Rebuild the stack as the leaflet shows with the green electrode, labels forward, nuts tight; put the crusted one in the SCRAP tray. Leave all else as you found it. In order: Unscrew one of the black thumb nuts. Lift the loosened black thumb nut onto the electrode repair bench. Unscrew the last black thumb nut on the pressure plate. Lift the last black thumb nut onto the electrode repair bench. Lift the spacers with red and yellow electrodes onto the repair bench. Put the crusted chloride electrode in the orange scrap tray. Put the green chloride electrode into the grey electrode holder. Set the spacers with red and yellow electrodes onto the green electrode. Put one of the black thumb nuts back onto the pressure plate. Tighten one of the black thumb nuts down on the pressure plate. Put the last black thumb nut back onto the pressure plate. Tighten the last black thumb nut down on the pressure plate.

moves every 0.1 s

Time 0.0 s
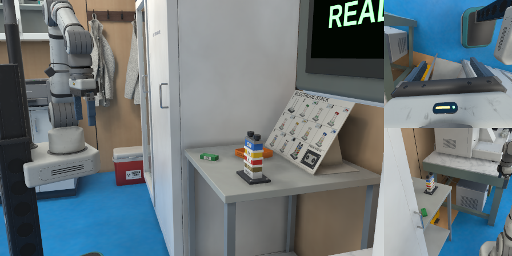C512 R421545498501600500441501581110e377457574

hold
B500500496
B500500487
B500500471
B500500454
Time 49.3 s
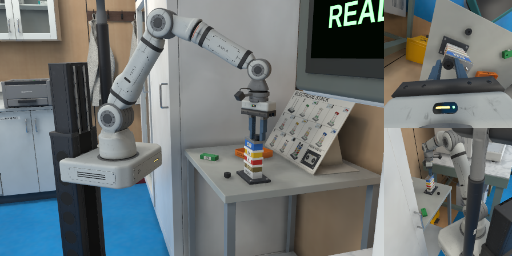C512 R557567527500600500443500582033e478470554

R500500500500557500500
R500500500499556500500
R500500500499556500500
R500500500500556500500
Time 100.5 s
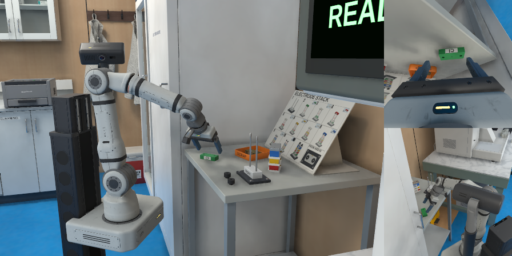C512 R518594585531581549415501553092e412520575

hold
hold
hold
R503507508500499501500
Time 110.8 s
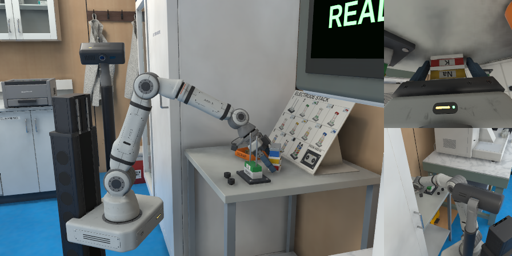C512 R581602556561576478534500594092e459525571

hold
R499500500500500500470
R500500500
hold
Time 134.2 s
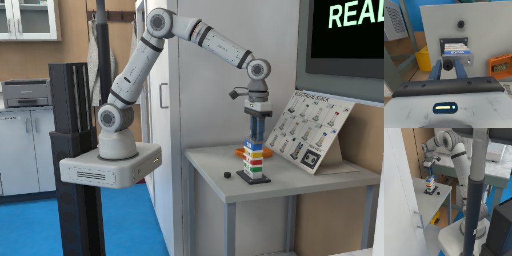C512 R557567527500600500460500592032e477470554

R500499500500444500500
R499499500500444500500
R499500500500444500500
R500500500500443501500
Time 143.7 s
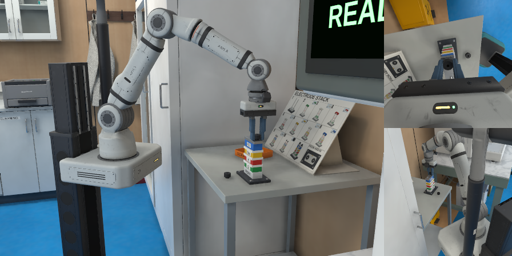C512 R557568528500600500400500492023e477470554

R499500500499557500500
R499500500499556500500
R499500500499556500500
R498500500499557500500
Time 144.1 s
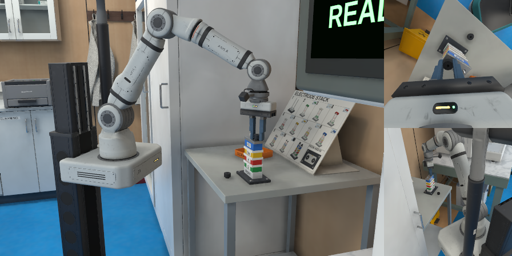C512 R557568528500600500427500568023e477470555

R498500500499557500500
R498500500500556500500
R498500500500556500500
R498500500499557501500
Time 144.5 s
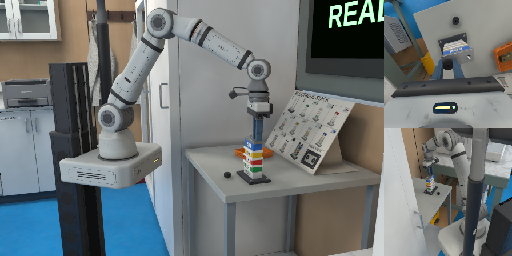C512 R557568527500600500501500600023e477470554

R498500500499557501500
R498500500499556500500
R498500501499556500500
R498500501499557500500
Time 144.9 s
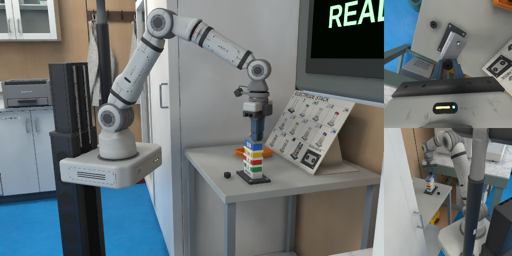C512 R557568527500600500575500566023e478470554

R498500501499557500500
R498500501499556501500
R499500501499556501500
R499500501499557500500
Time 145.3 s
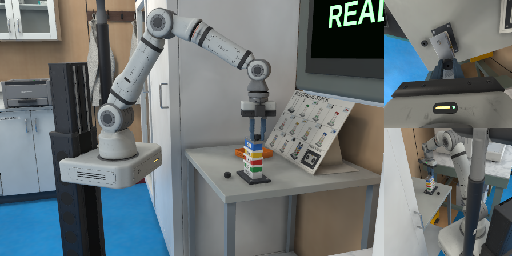C512 R557568527500600500599500489022e478470554

R499500501499557500500
R499500501500556500500
R499500501500556500500
R499500501500557500500
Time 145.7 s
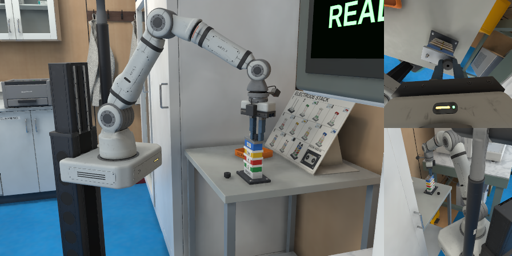C512 R557568527500600500558500419022e477470554

R499500501499557500500
R499500501499553500500
R500500500500534500500
R500500500500514500510
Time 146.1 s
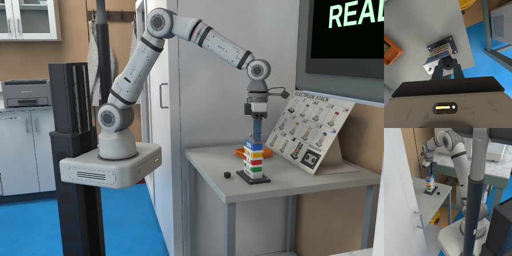C512 R557568527500600500492500400022e477470554

hold
hold
hold
hold
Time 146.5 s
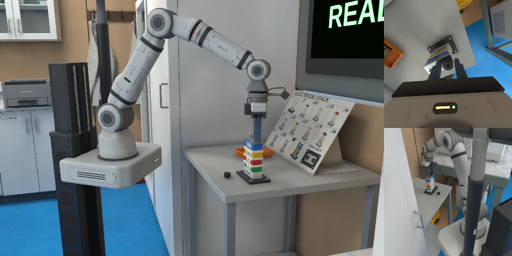C512 R557568527500600500489500401032e477470554

hold
R499499500500477500500
R499499500500454501500
R500499500500445500500
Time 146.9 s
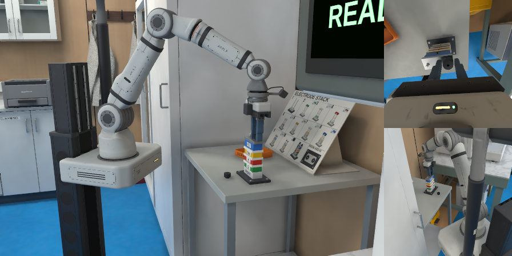C512 R557568527500600500531500405032e477470554

R501500500500444500500
R500500500500443500500
R499500500501443500500
R499500500501444501500
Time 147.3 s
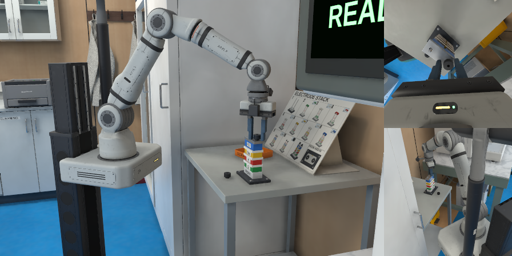C512 R557568527500600500591500459032e477470555

R500500500500444500500
R501500501500444500500
R500499500501444500500
R500499500501443501500
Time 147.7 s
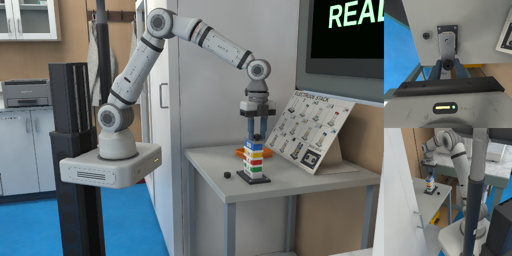C512 R557568527500600500592500540032e478470554

R499500500500443500500
R500500500500444500500
R499500500500444500500
R500500500501443500500
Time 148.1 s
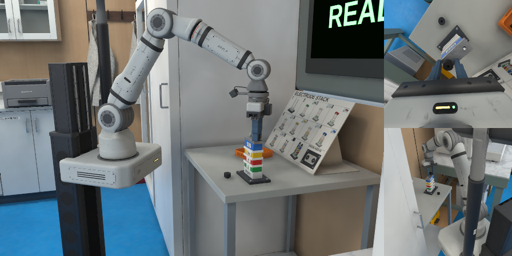C512 R557568527500600500532500595032e477470555

R500500500501443500500
R500499500500444500500
R500500500500444500500
R500500500500444500500
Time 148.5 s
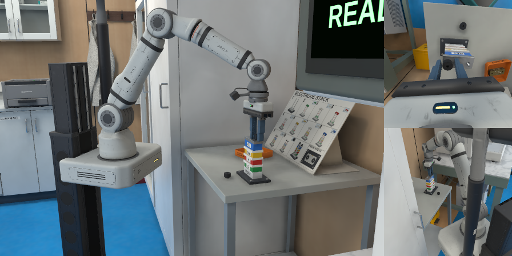C512 R557568528500600500451500587032e477470554

R500500500500444500500
R500500500500443500500
R500499500500443500500
R500500500500444500500
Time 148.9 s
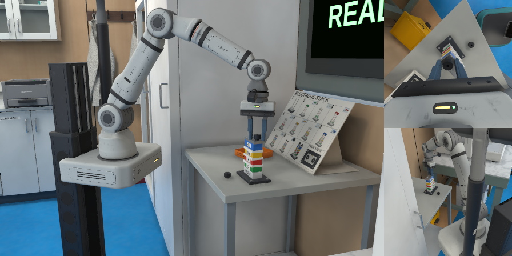C512 R557568527500600500402500522032e478470554

R499500500500444500500
R499500500500444500500
R500499500501444500500
R500499500501443501500
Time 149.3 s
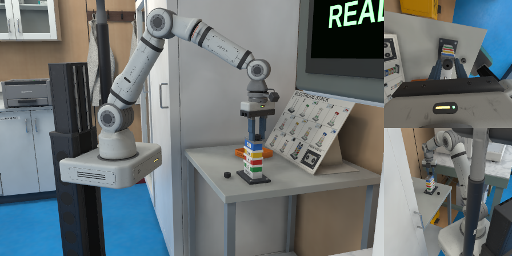C512 R557568527500600500418500443032e477470554

R500500500500447500483
R500500500500466500500
R500500500500486500500
R500500500500496500500
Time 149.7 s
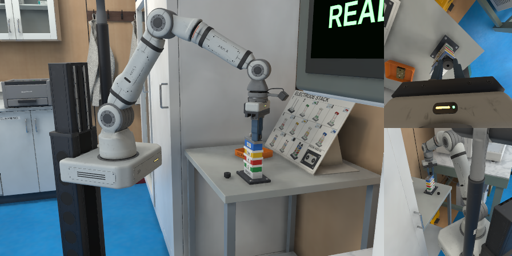C512 R557568528500600500449500414024e478470554

hold
hold
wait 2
R500500500500524500500
R500500500500547500500
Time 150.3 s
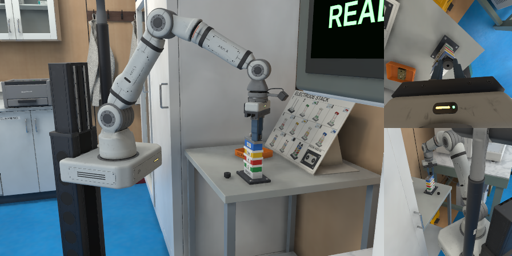C512 R557568528500600500438500421024e478470554

R500500500499556500500
R499500500499556500500
R499500499499556500500
R499500499499556500500
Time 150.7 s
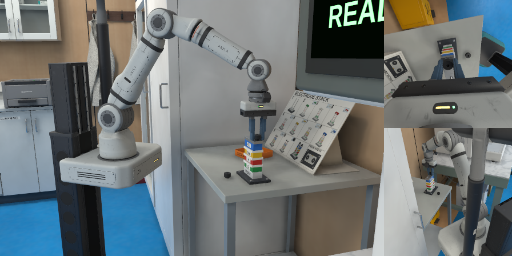C512 R557568528500600501400500492024e478470554

R499500499499556500500
R499500499499557500500
R498500499499557500500
R498500499499556501500
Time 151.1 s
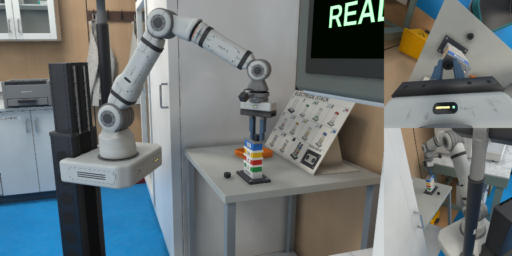C512 R557568528500600501427500569024e478470554

R498500500499556501500
R498500500499556501500
R498500500499557500500
R498500500499557500500
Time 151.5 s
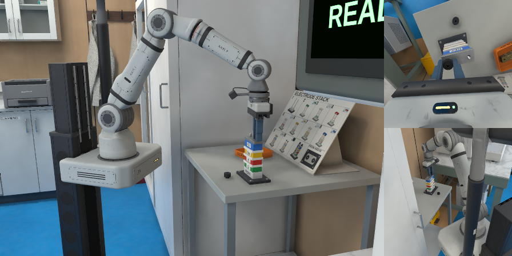C512 R557568527500600500502500600024e478470554

R498500500499556501500
R498500501499556501500
R498500501499556501500
R498500501499557500500
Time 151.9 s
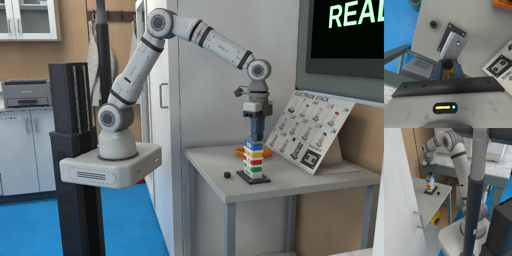C512 R557568527500600500575500566024e478470554

R498500501499557500500
R498500501500556501500
R498500501500556501500
R499500501500556500500
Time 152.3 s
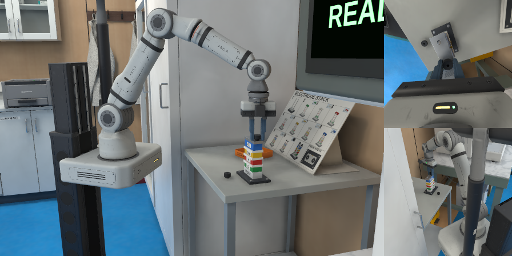C512 R557568527500600500599500488024e478470554

R499500501500557500500
R499500501499557501500
R499500501499556501500
R499500501500556500500
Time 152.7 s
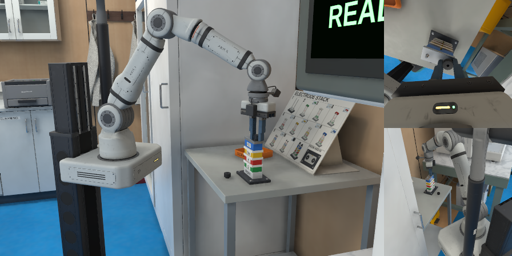C512 R557568527500600500558500419024e478470554

R500500501500556500500
R500500501499553500500
R500500500499535500500
R500500500499514500510
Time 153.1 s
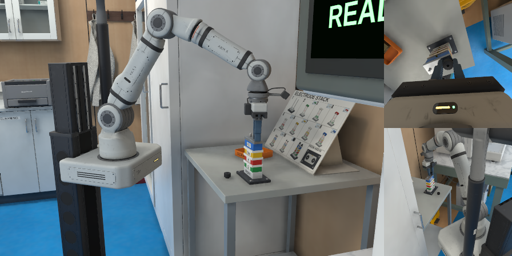C512 R557568527500600501491500400024e478470554

R500500500500503500508
hold
R500500500499500500500
hold
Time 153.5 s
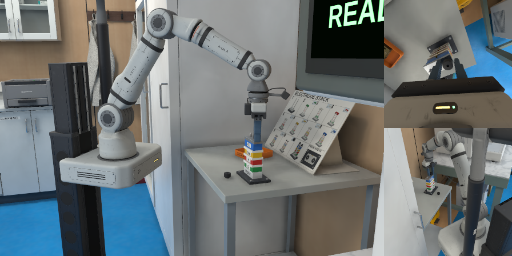C512 R557568527500600500489500401032e478470554

hold
hold
R499500500500477500500
R500500500501455500500
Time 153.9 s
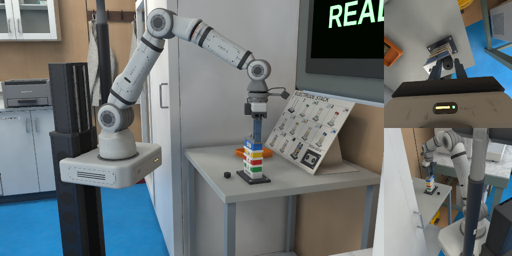C512 R557568527500600500501500400032e478470555

R500500500501446500500
R500500500500445500500
R499500500500445500500
R499500500500445500500
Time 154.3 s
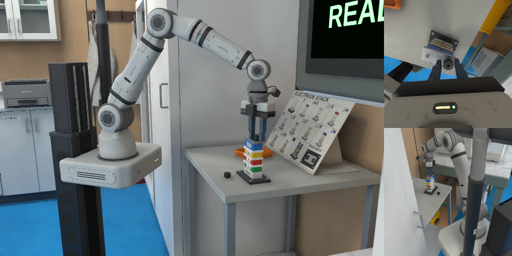C512 R557568528500600500573500431032e478470555

R500500500501445500500
R500500500501444501500
R500500500500444500500
R500500500500445500500
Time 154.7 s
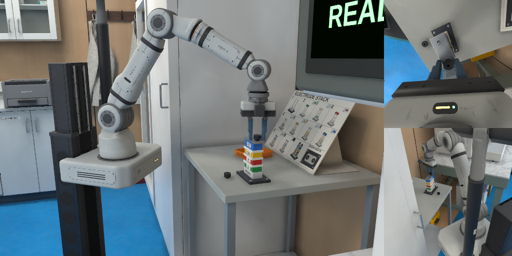C512 R557568527500600500600500507032e478470554

R500500501500445500500
R500500501500445501500
R500500500501445501500
R500500500501445500500
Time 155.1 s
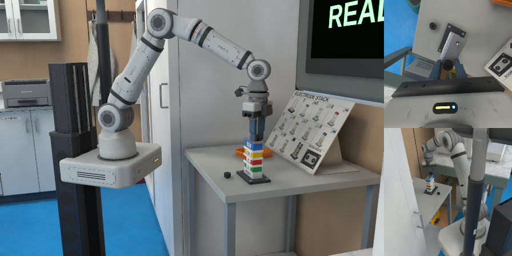C512 R557568528500600500564500577032e478470555

R500500500501445500500
R499500500500445500500
R499500500500445500500
R499500500500445500500
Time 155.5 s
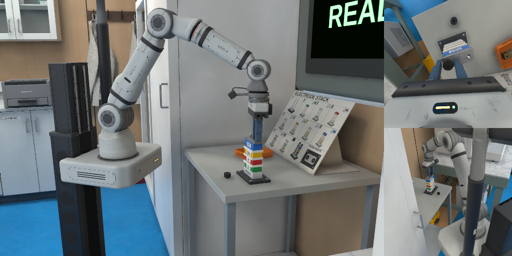C512 R557568527500600500488500599032e478470554

R500500500500445500500
R500500500500445500500
R500500500500444500500
R500500500500444500500
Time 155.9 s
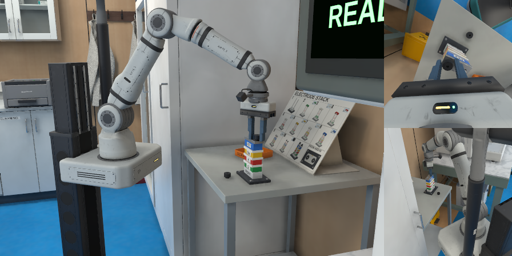C512 R557568527500600500419500559032e477470554

R500500501501445500500
R500500500501445501500
R500500500500445500500
R500500500500445500500
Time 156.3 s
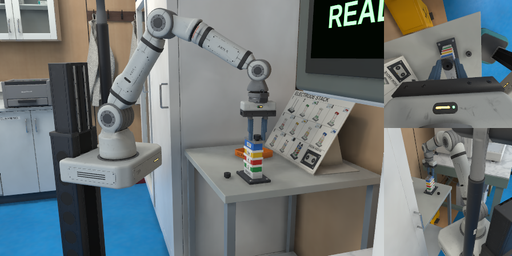C512 R557568527500600500402500482032e478470554

R500500501500445500500
R500500500501448500483
R499500500501466500500
R499500500500486500500
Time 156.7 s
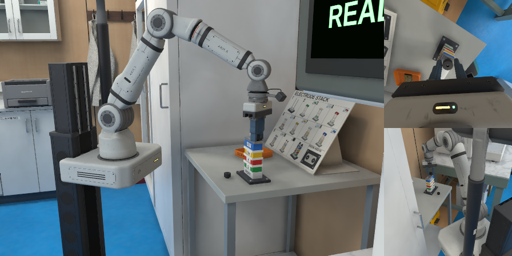C512 R557568527500600500436500423026e478470554

hold
hold
hold
hold
R499500500500523500500
